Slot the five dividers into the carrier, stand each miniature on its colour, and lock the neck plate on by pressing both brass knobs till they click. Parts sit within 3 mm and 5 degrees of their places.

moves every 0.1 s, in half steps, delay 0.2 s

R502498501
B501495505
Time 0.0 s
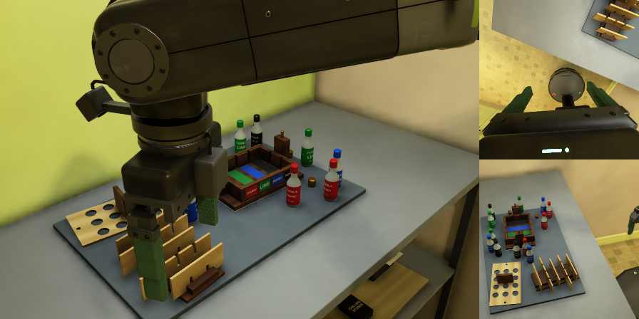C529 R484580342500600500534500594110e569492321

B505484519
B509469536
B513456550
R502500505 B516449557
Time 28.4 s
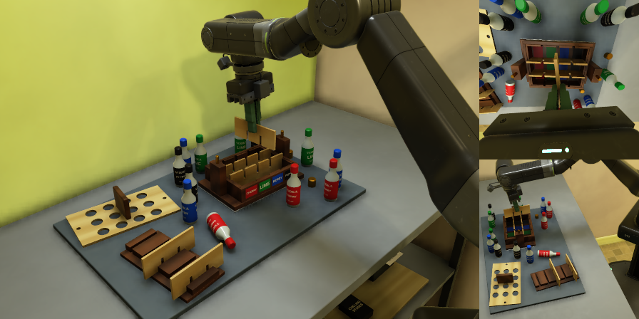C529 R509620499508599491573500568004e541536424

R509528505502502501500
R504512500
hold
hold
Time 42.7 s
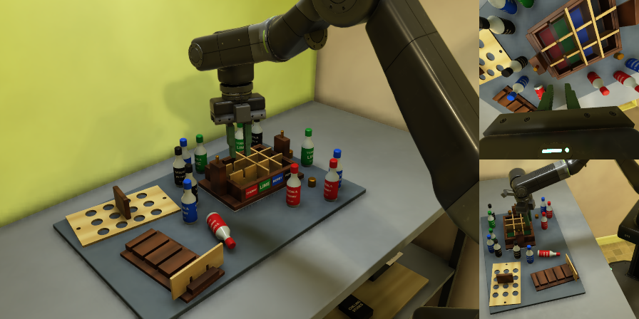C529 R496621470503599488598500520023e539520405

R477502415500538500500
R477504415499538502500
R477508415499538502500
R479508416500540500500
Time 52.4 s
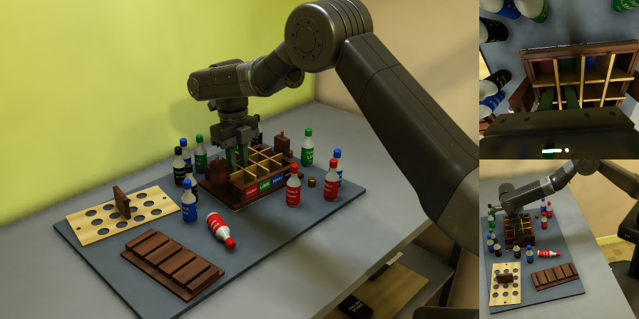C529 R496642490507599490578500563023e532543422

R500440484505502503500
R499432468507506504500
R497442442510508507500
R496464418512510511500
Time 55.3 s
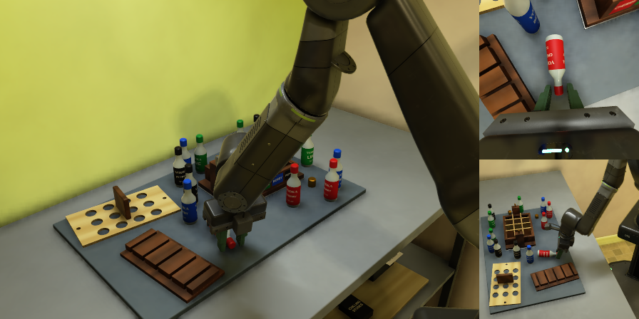C529 R492651433489597523591500542031e530515385

hold
hold
hold
hold
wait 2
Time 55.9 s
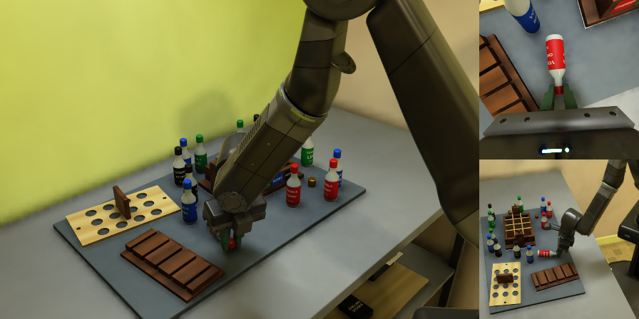C529 R492651433490597523591500542016e530515385

hold
R501478498
R501460498
R504456497496494498500
R505464496489486494500
R503474495484480492500
R502484492481474490500
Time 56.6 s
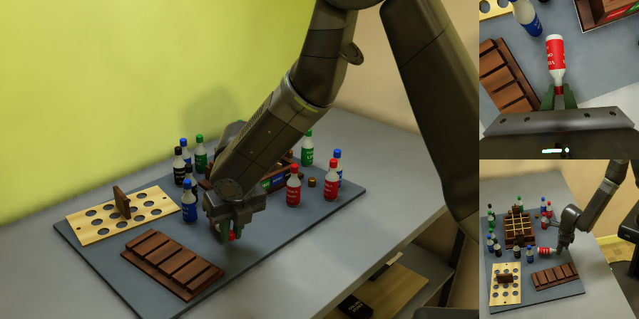C529 R492644433490597521589500545016e535511382

R504490493480472487500
R504490493481472485500
R506490494482472483500
R505488496482472483500
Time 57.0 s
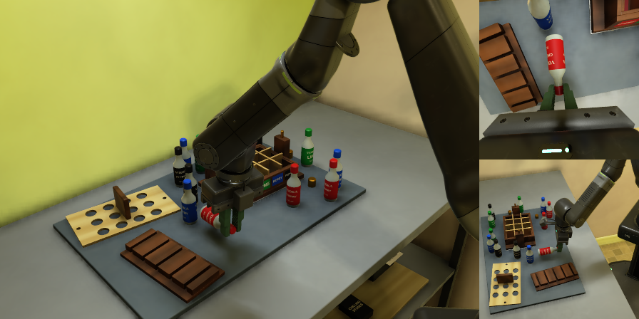C529 R492641432495600507581500559016e535511384

R506488497483472482500
R507488495485472481500
R507488495485472481500
R508488498487472482500
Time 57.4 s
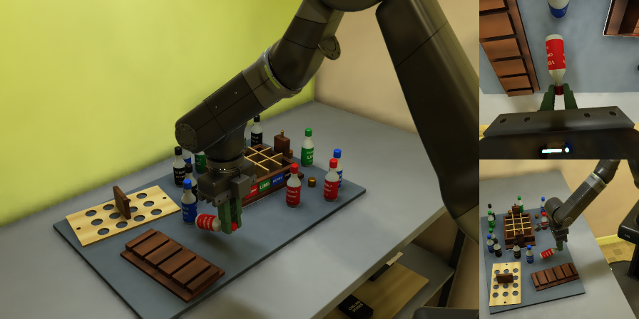C529 R493639431507600493566500575016e533514387

R509490500488472480500
R507488499489472478500
R507488499490472476500
R507486499492474477500
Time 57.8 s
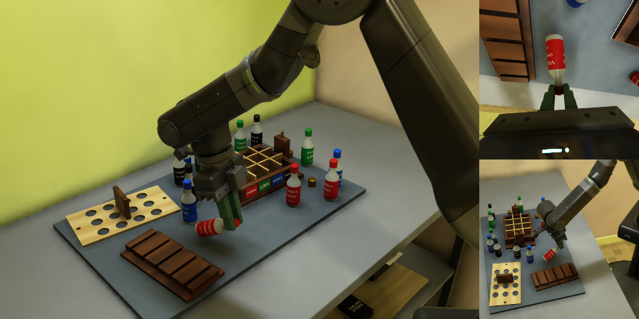C529 R495637431526595486547500588016e527520390

R509488500492474477500
R508486502493472478500
R507488504494472477500
R507486504497472476500
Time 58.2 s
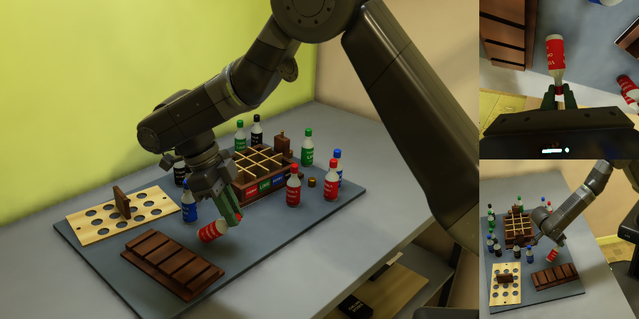C529 R496635431543589486530500595016e523523390

R506488506497472476500
R508486506499472477500
R507488508500472475500
R505486507502472476500
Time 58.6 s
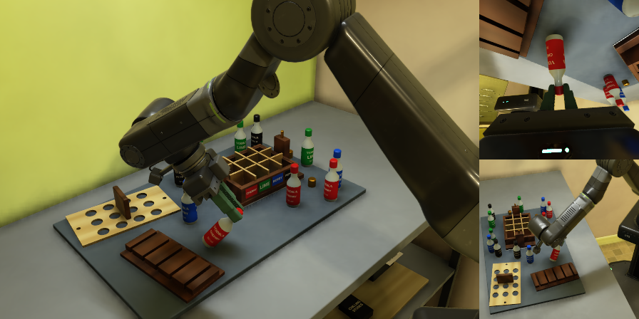C529 R497632433562578495507500600016e516530388

R504488509503472477500
R506488510503472477500
R505488512504472475500
R504490514506472476500
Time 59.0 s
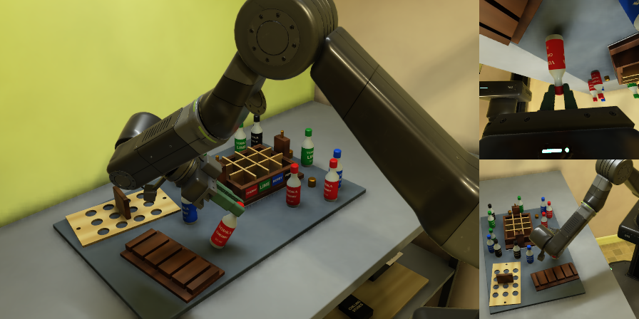C529 R498630435573568509488500599016e513533387

R502490513508472477500
R502492513510472478500
R501492514510472478500
R501492514511472479500
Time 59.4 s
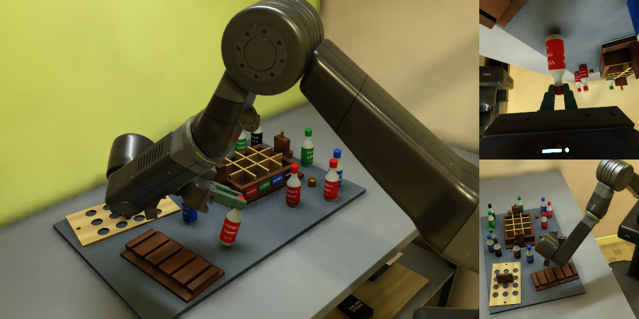C529 R498627438581551530465500594016e508537383

R501492514511472479500
R500494516513472480500
R498494521511476483500
R498496526508484489500
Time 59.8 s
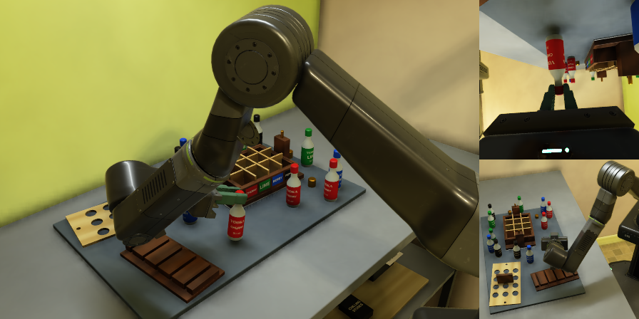C529 R498626442579535550447500585016e505540381

R500496521506492494500
R502498510
hold
hold
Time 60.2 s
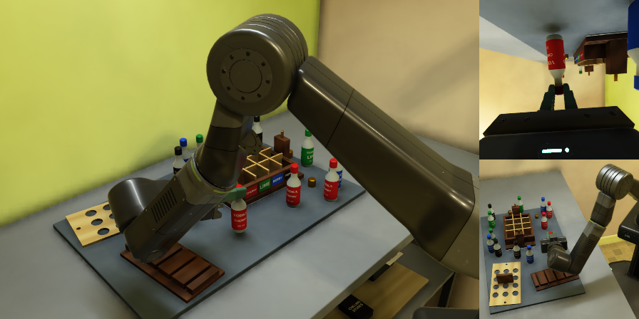C529 R497626446576525560438500578016e505542383

R501510498
R501520498
R501518498
R501508498499500502514
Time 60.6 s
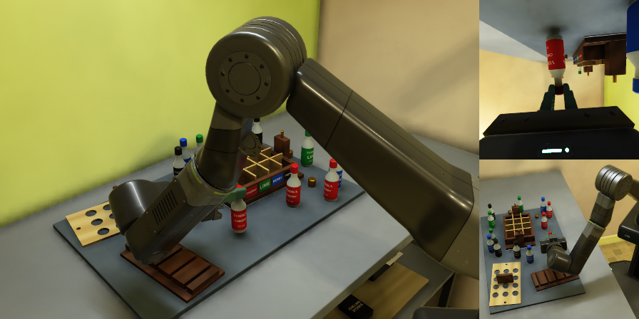C529 R497628447576525560438500579016e504543383

hold
R503498499500500500500
hold
hold
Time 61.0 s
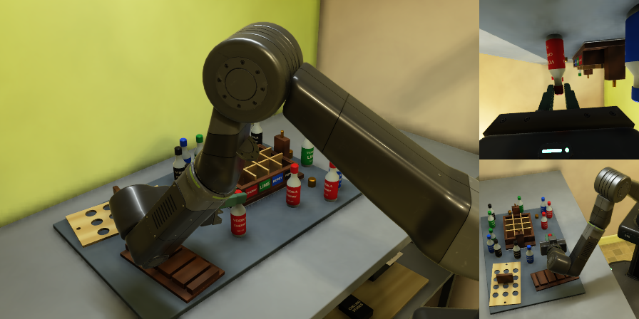C529 R497629447576526560438500579030e503544383

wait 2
R502482496
R502470496499502502500
R502472496494508511500
R502484496487514520500
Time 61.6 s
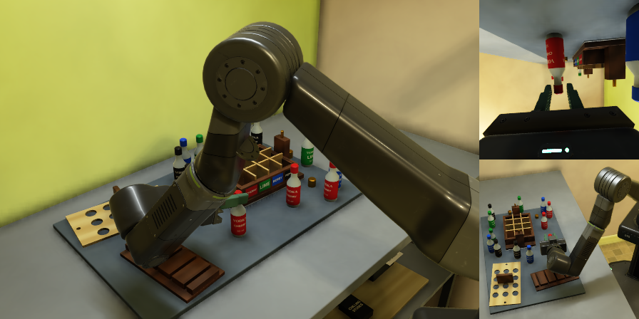C529 R497627446576526560438500579030e504542383

R503492495482516525500
R502496492482518525500
R500496491484518526500
R499496493486518526500
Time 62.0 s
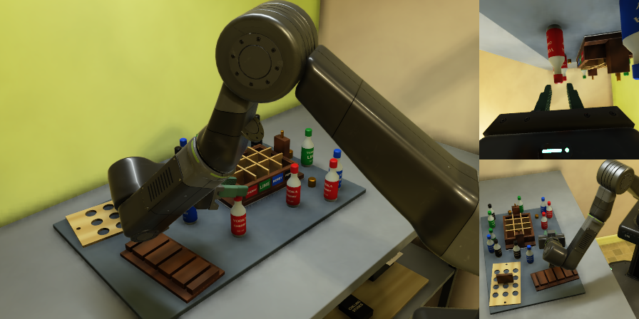C529 R497624446576542549446500584030e509535383

R499496493486518526500
R499496493488518527500
R498496495489520530500
R498496495489520528500
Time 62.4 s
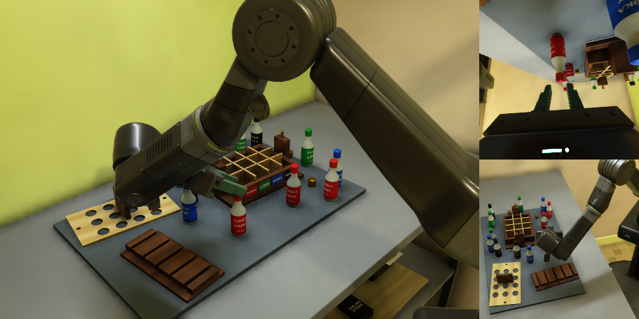C529 R497624445573559535457500590030e513531385

R498494495489518528500
R498494495491518529500
R498494495491518529500
R497494494491518529500
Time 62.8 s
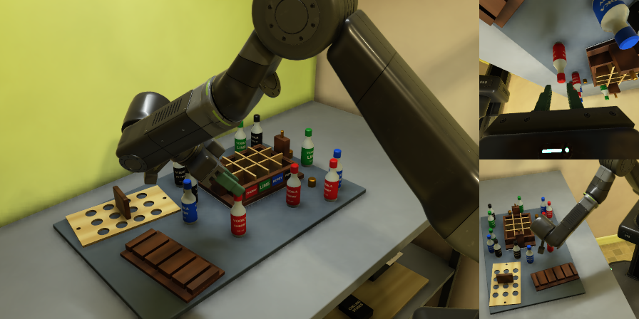C529 R496623444560578518472500596030e521524387

R497494496493518530500
R497494496496518529500
R499494497497518530500
R499494497497518530500
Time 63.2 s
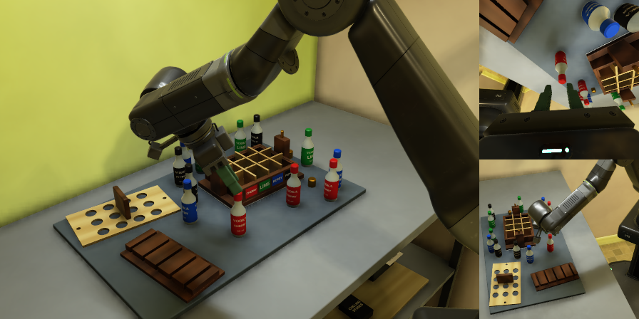C529 R495622443543590506485500599030e528518388

R500494500497518530500
R500496500499518531500
R501496503501518532500
R503498504502518530500
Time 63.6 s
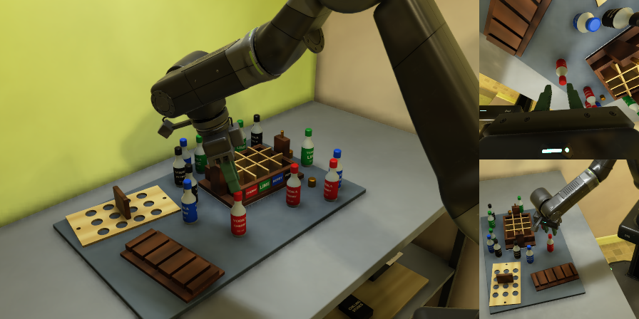C529 R495622443525597501497500600030e534514388

R505504507501514523500
R510508507500510516500
R509508505
R506506501501502503500
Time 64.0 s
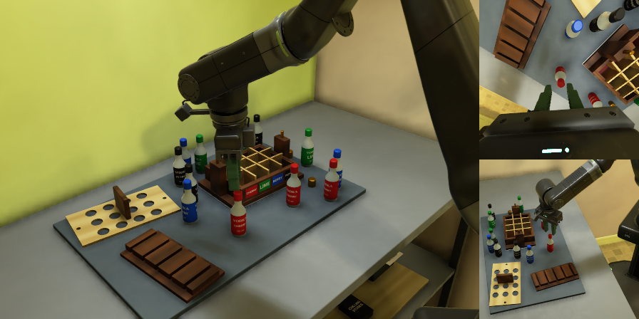C529 R495622445504600500510500600030e542509388

hold
hold
hold
R502522496
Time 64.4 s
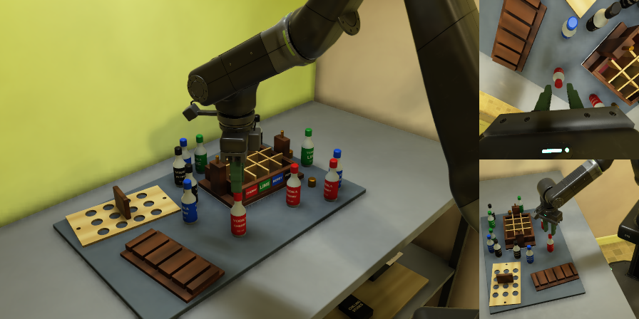C529 R496624446500600500512500599030e543509389

R502544496
R501538498
R501514498
hold
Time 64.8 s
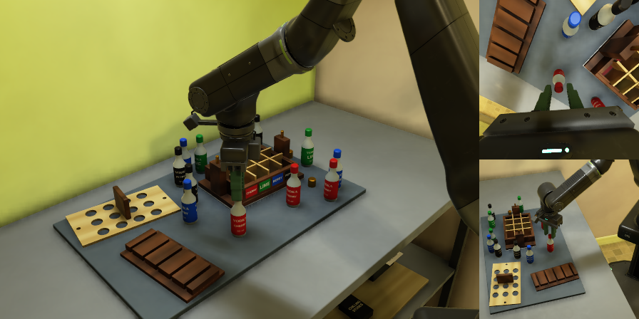C529 R496630445500600500512500599030e541510390

hold
hold
R501500498500498500479
hold
hold
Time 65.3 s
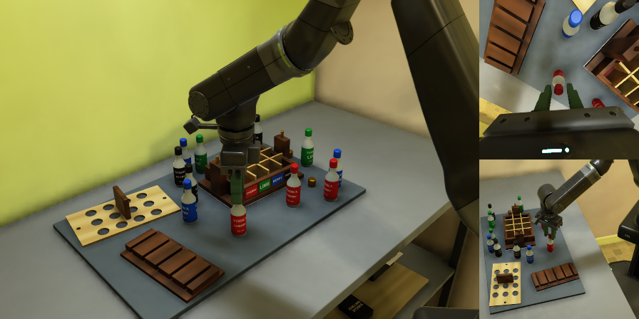C529 R496631445500600500512500599030e540511391

hold
hold
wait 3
R503480499500504500500
R503464506500510500500
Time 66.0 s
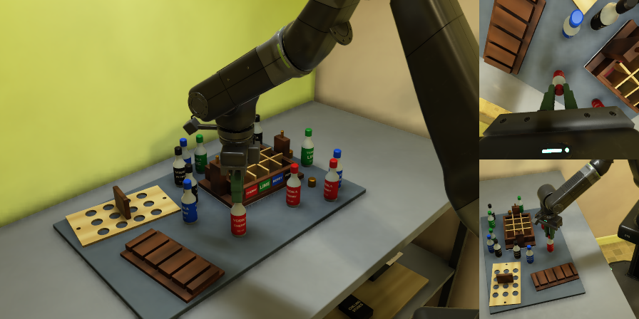C529 R496631446500600500511500599016e540511391

R504452518500520500500
R503452529502530501500
R504456539502534501500
R505462546500534500500
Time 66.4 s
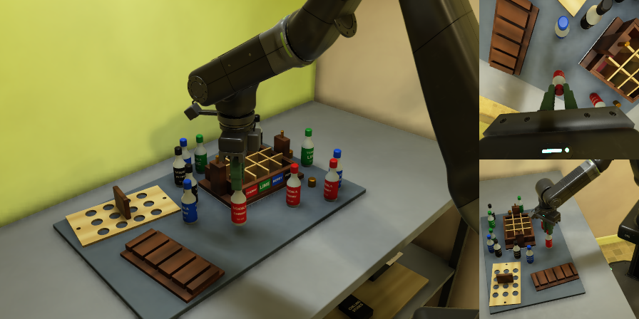C529 R496622449500600500526500597016e543509390

R505468550500534500500
R506472553500532500500
R506474553500532500500
R506478553500534500500
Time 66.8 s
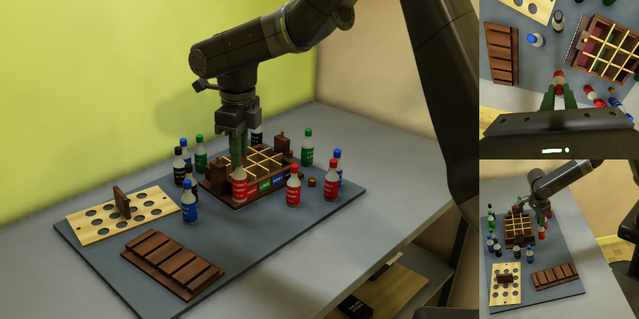C529 R497615460500600500549500587016e544511395

R505482555500534500500
R505484555502532501500
R505492550502524501500
R505500541500512500500
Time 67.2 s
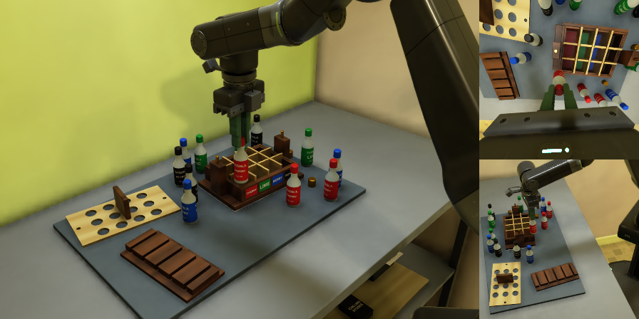C529 R498612473500600500569500572016e543515401

R503504524500504500500
R502502508
hold
R502500496
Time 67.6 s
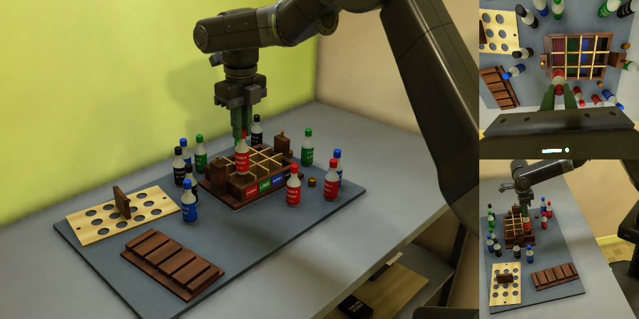C529 R498612479500600500573500568016e542518405

hold
hold
R503520499
R503544499
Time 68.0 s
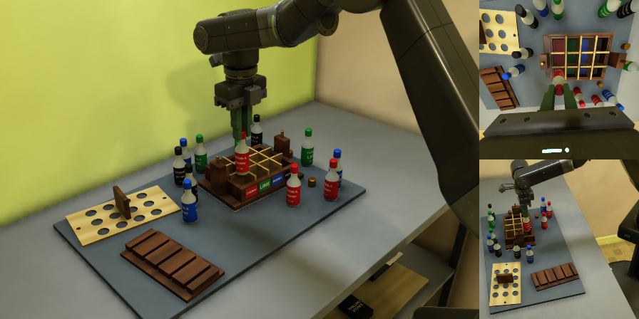C529 R498613479500600500573500568016e542518405

R503562499
R502562496
R502542496
R502516496500500500511
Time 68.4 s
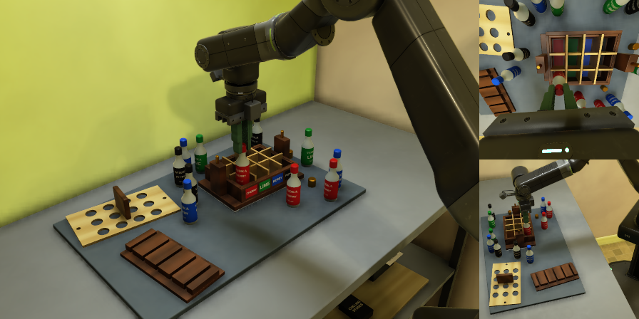C529 R498625479500600500573500568016e540522409

hold
hold
hold
hold
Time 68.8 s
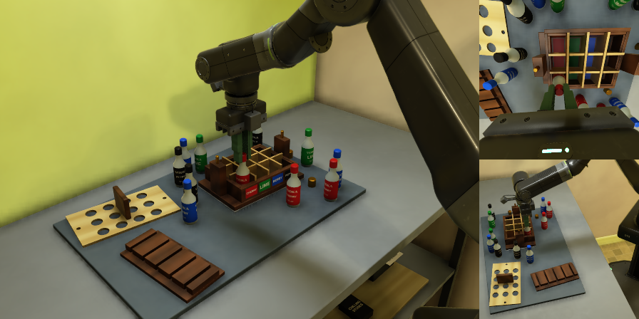C529 R498627479500600499573500568016e539523409

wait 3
R501480498500500500503
R504462497
R519452494
R537454490
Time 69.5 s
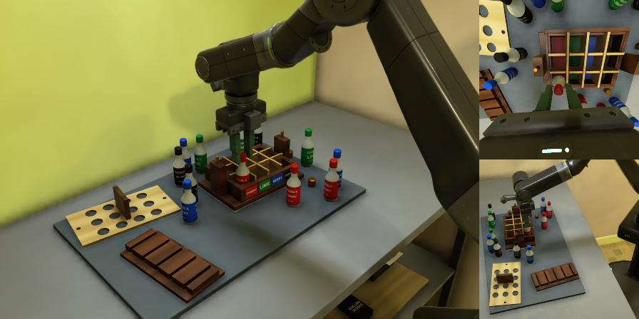C529 R498626479500600499573500568027e539523409

R560474485502500501500
R581498480
R592516476
R589524477
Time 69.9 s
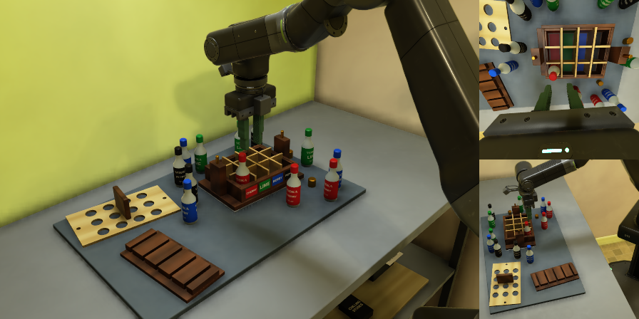C529 R508618477500600500573500568030e548514404

R572524479
R553516485
R530508491
R514502496
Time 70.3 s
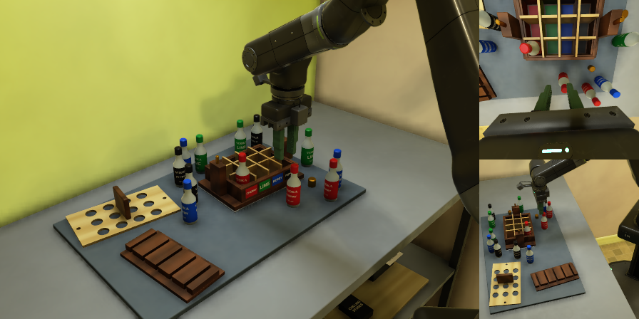C529 R525623472500600500573500568030e555510403

R504500497
hold
hold
R501524498
R501546498
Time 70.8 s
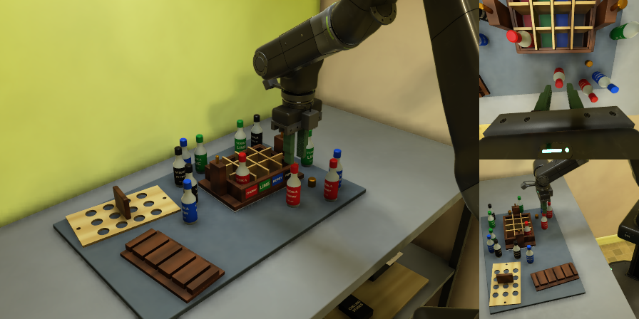C529 R528624472500600500573500568030e556510403

R501538498
R501514498
R502500496
hold
